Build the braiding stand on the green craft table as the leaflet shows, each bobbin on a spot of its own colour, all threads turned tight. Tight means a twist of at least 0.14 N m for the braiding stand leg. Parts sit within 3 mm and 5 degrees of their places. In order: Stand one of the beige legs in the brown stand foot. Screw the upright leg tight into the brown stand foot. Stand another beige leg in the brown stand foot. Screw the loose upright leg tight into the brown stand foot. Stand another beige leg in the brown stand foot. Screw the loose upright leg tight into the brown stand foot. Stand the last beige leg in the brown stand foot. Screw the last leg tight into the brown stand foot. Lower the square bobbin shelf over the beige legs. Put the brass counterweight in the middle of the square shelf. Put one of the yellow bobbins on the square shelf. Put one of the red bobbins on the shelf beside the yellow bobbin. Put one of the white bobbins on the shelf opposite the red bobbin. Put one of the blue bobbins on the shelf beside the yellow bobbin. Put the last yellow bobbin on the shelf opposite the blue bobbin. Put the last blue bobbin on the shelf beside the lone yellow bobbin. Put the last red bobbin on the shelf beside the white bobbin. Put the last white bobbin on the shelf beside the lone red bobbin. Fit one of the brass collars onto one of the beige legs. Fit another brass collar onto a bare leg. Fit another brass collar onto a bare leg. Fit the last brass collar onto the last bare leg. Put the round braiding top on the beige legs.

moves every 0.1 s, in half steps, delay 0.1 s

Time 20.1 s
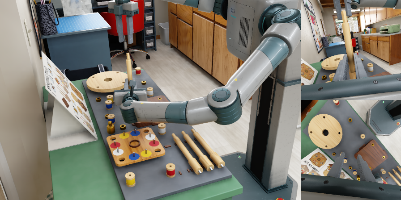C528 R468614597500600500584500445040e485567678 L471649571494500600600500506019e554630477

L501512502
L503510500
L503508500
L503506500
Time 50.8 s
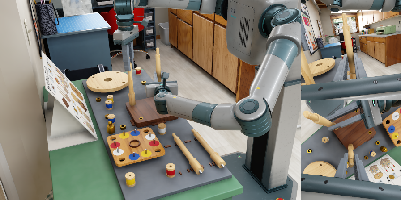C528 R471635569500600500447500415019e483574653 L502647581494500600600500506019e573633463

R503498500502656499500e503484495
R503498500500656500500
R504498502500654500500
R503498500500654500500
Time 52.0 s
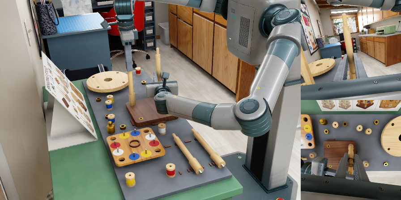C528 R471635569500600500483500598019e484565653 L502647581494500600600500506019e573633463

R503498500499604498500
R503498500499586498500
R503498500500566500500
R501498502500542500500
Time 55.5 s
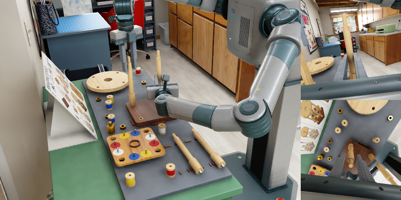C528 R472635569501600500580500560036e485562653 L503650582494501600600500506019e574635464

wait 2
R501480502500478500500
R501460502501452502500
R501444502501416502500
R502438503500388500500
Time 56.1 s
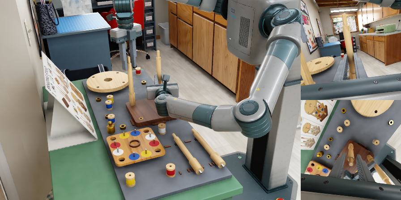C528 R472632569500600500571500570036e485561653 L503650582494501600600500506019e574635464

R502436503500368500500
R502434503500360500503
R512438506498356501500
R523444510500356500500
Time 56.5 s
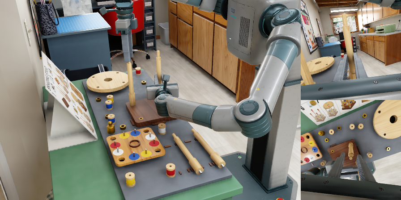C528 R472622569500600500509500600039e486559653 L503650582494501600600500506019e574635464

R537458514500356500500
R549474517500356500500
R557486521500356500500
R561494523500356500500e495514519
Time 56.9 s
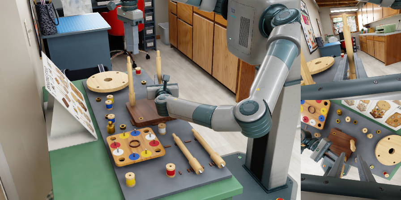C528 R477616570500600500436500577039e486559654 L503650582494501600600500506019e574635464

R563498525500356500500
R563498522500354500500
R563500522502354499500
R563498522502356499500
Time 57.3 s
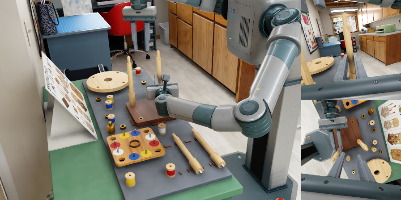C528 R487615574499600500400499509039e485561657 L503650582494501600600500506019e574635464

R564498523502356499500e497508510
R563500522502356499500e501494514
R560504521500356500500
R554512521502356499500
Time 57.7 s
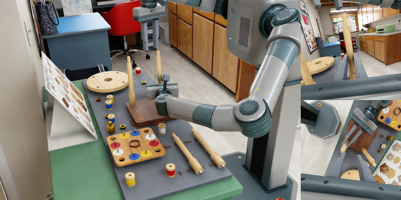C528 R496615577499600500423499436039e485563659 L503650582494501600600500506019e574634464

R544522517502356499500
R529530511502354499497e494524502
R518536506502354499500e495520504
R508538504500356500500e494528502
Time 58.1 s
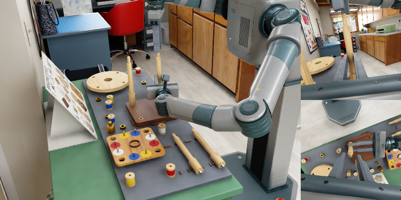C528 R502618579500600500482500402036e484567660 L503650582494501600600500506019e574635464

R505540503500356500500e492544499
R502540503500356500500
R501542502500354500500
R501540502500358500500
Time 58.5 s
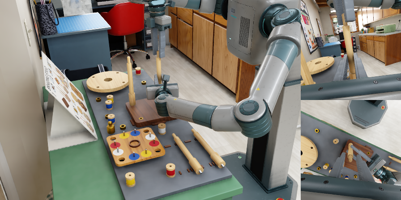C528 R503626579500600500565500424036e483572660 L503650582494501600600500506019e574635464

R501540502500376500500
R502538503500402500500
R502528503500436500500
hold
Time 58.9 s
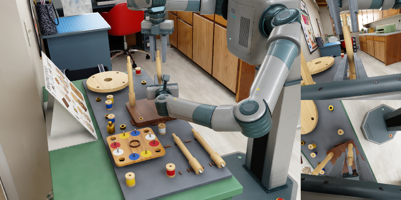C528 R503632579500600500598500478036e482580659 L503650582494501600600500506019e574635464

hold
hold
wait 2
R500498500500500500464
R500498500501502502500 L501498502500500500521
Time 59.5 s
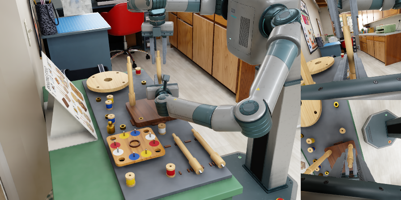C528 R503634579500600500599500488036e481582659 L503650582494501600600500506019e574635464

hold
R503498500498510501500
R503498500498548501500e501490502
R503498500498592501500
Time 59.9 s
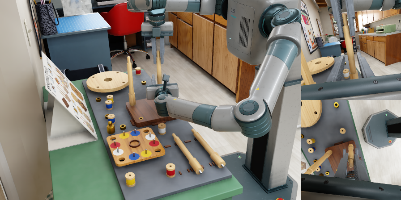C528 R503634579500600500599500487019e481582659 L502650582494501600600500506040e574635464

R503498500500628500500
R503498500500644500500 L503498498
R503498500498650501500e502478503 L504496479
R503498500498654501500 L507494454
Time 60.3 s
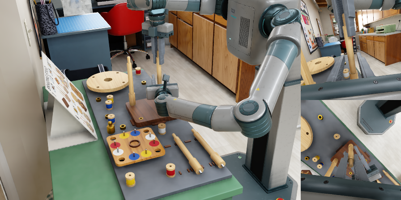C528 R503634579500600500582500443019e482580660 L502650582494501600600500506040e574635464

R503498500498654501500 L509494421497500500500
R503498500500654500500 L514494398493500501500
R503498500500654500500e502478503 L516500391480498498500
R503498500498654501500 L520506393468496495500
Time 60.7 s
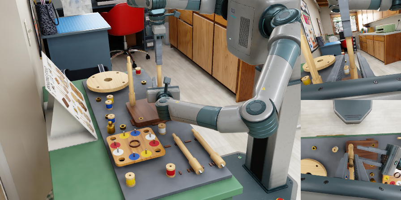C528 R503634579500600500503500400019e482576660 L503650572493502600600500507040e579632459

R503498500498654501500 L522510399458494492500
R503498500498654501500 L525516402454494490500e537398450
R503498500500654500500e504474502 L525516402451494490500
R503498500498654501500 L525516402451494490500
